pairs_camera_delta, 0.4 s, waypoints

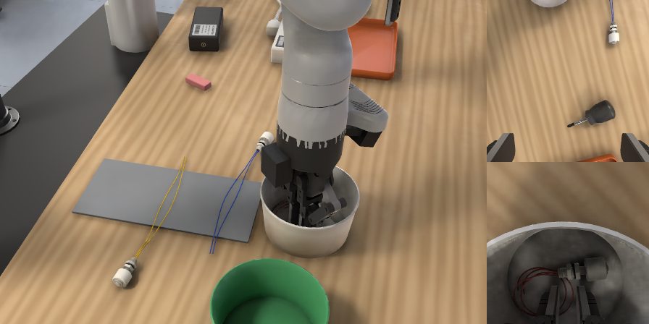R 74 64 729, 0 75 67, 48 59 -66, 15. L 162 -213 817, -4 88 47, -86 -26 43, 85. Camera 565, 0 -75 -67

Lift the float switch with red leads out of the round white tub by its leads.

R: position x=+1 y=+7 z=+5
